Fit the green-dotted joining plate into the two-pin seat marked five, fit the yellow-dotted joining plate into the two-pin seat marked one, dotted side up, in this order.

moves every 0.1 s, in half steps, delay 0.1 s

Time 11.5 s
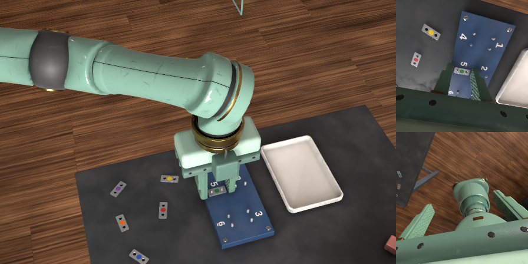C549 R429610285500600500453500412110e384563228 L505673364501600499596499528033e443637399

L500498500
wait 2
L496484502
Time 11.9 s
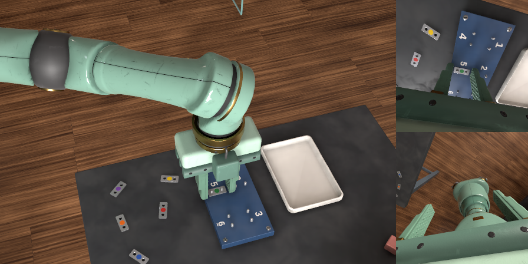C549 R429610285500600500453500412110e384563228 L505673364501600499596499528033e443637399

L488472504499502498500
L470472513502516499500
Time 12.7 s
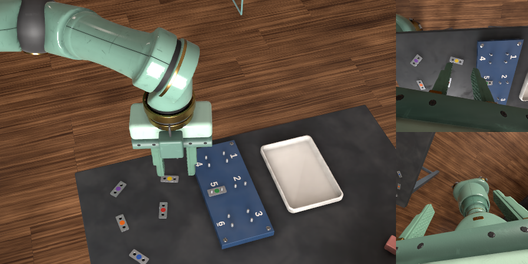C549 R429610285500600500453500412110e384563228 L488669370503600499600497499036e433633416

hold
hold
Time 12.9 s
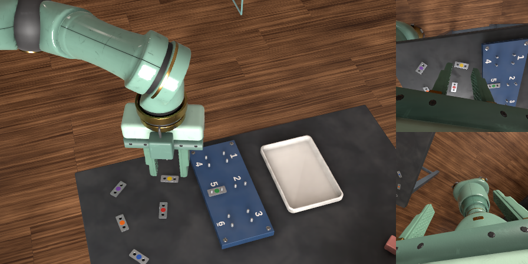C549 R429610285500600500453500412110e384563228 L486671371502600500600498493036e432634418

L498508501e497514495
L498520501499500503500
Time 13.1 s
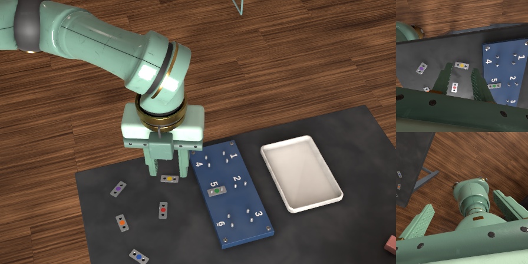C549 R429610285500600500453500412110e384563228 L486671371502600499600498493036e432634418

L498522501
L500516500
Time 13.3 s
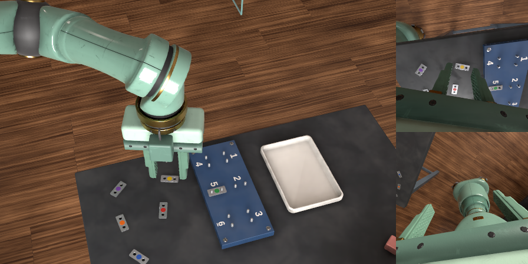C549 R429610285500600500453500412110e384563228 L486673371501600499600499493036e431636417

L498510501
L498506501
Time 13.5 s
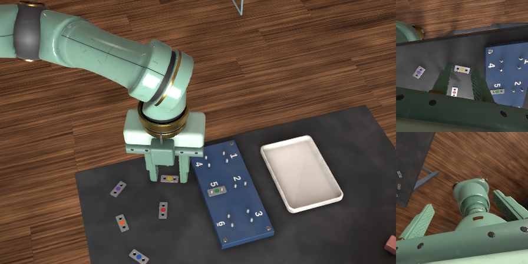C549 R429610285500600500453500412110e384563228 L486675371501600499600499493036e431637416

L500504500
L499504498
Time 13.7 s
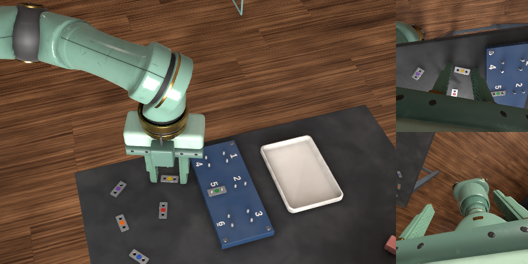C549 R429610285500600500453500412110e384563228 L486676372501600499600499493036e431638416

hold
hold
L500502500500500500488
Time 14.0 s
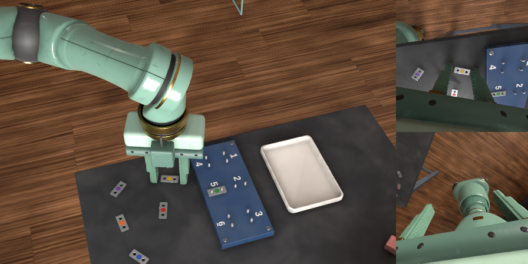C549 R429610285500600500453500412110e384563228 L486676372501600499600499493036e431638416

hold
hold
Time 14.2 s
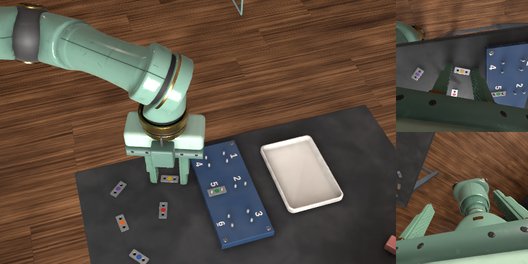C549 R429610285500600500453500412110e384563228 L486676372500600499600499493028e431638416

hold
L497502499500500500495
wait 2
L499488498
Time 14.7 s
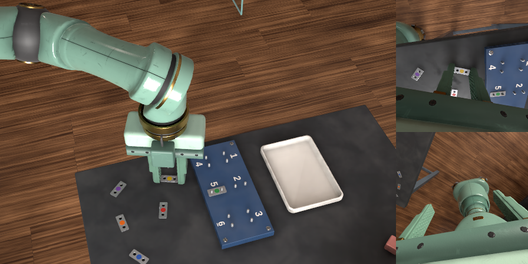C549 R429610285500600500453500412110e384563228 L486676372501600499600499493028e431638416

L499474498500502500500
L503470501499516498500
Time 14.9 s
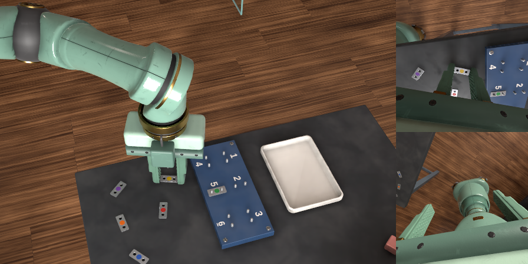C549 R429610285500600500453500412110e384563228 L486676371500600499600500493028e431637416

L506474504498530501500
L514478506500536500500
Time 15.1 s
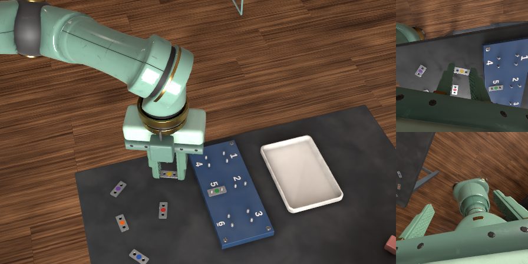C549 R429610285500600500453500412110e384563228 L486672371501600499599499487028e432635417

L521482507500536500500
L524488508500536500500e513494489
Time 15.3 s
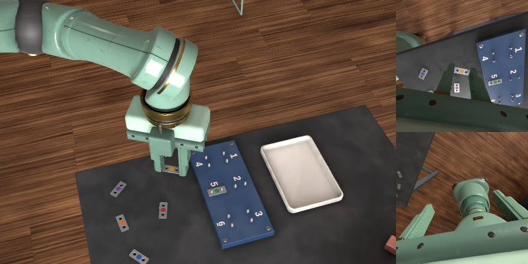C549 R429610285500600500453500412110e384563228 L488669372501600499597499474028e433634416

L525490510499536498500e513496489
L528492511499536498500e511494490
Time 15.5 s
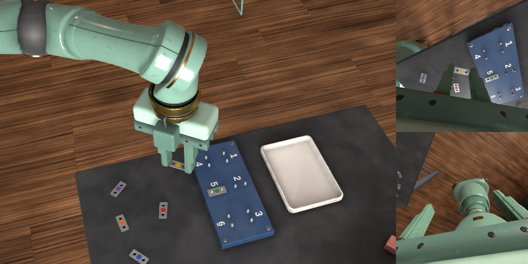C549 R429610285500600500453500412110e384563228 L491668373500600499592500461028e434634415

L528498511502536499500e512496487
L528498511502536499500
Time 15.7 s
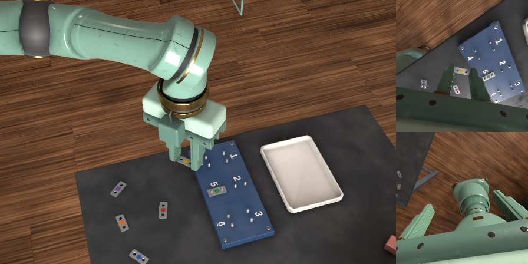C549 R429610285500600500453500412110e384563228 L494667374500600498585499448028e436633414

L528498511499536498500e512502483
L530498510499536498500e512496487
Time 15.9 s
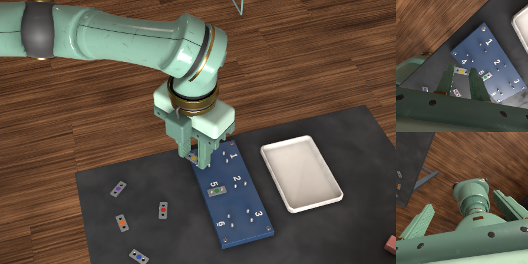C549 R429610285500600500453500412110e384563228 L497667375500600499577499437028e437633412

L528500511501538497500
L528502511499538498500
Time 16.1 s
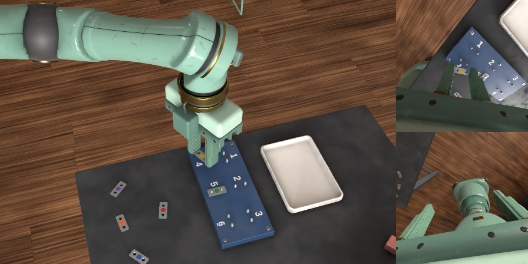C549 R429610285500600500453500412110e384563228 L500667377500600498568499426028e439633410

L528502511500536500500
L522504509502536499500e512500483
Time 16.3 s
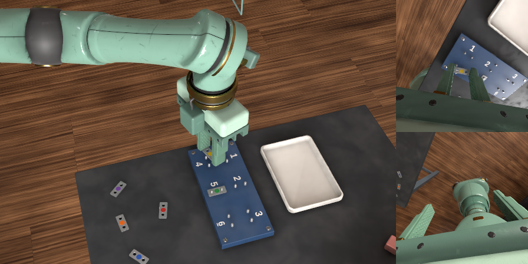C549 R429610285500600500453500412110e384563228 L504668378500600498556498417028e440633408

L519506506501536497500e508498489
L514506506499530498500
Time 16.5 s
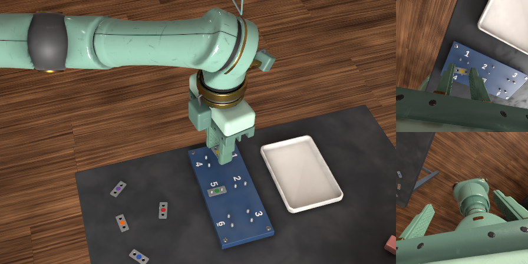C549 R429610285500600500453500412110e384563228 L506668379500600499544499410028e442633406

L508504503499522498500
L503504501502512499500
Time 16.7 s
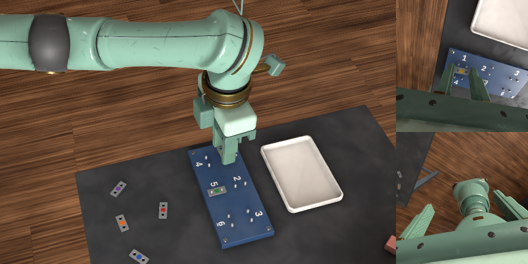C549 R429610285500600500453500412110e384563228 L508669379500600498533498406028e442633404

hold
hold
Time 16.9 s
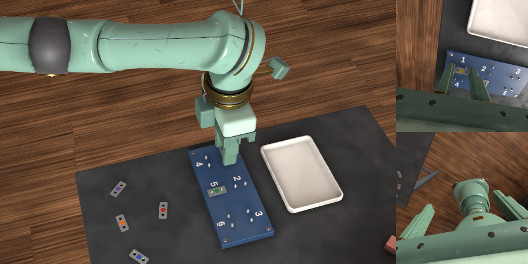C549 R429610285500600500453500412110e384563228 L509670379500600499528499404028e442634404

hold
hold
L501500502
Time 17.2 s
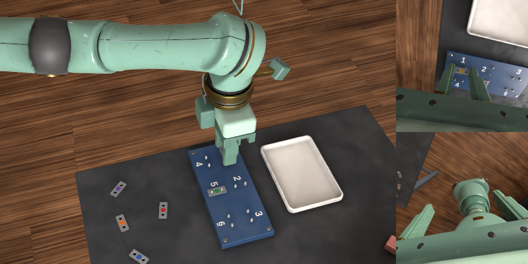C549 R429610285500600500453500412110e384563228 L509670379500600499528499404028e442634404

L502502504499500498500
L501504502
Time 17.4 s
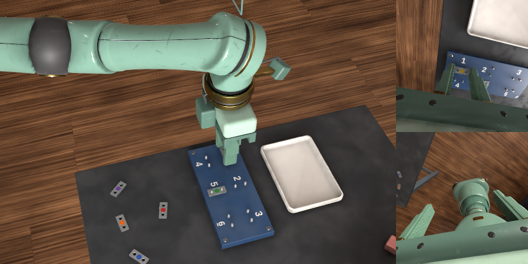C549 R429610285500600500453500412110e384563228 L509670380501600499528499404028e442634403

L500506500
L499506498
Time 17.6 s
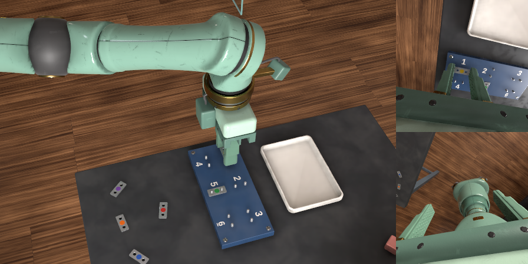C549 R429610285500600500453500412110e384563228 L509671380501600499528498404028e442634404

L499506498
L500504500
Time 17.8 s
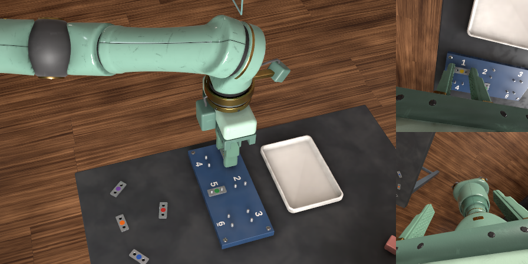C549 R429610285500600500453500412110e384563228 L509672380501600499528499404028e442635403

L498504501
L498506501
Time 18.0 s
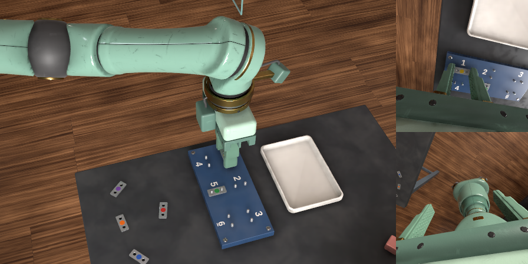C549 R429610285500600500453500412110e384563228 L509672380501600499528498404028e442635403

L500506500
hold
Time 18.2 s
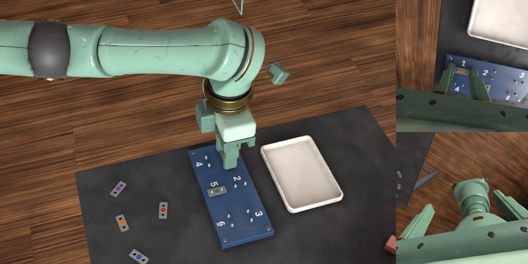C549 R429610285500600500453500412110e384563228 L509673380501600499528498404028e442636403

hold
hold
L500498500500500500510
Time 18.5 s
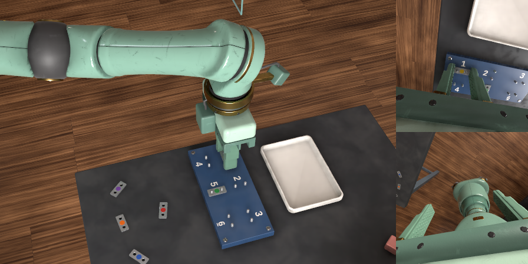C549 R429610285500600500453500412110e384563228 L509673380501600499528499404028e442636403

L500498500500500500505
hold
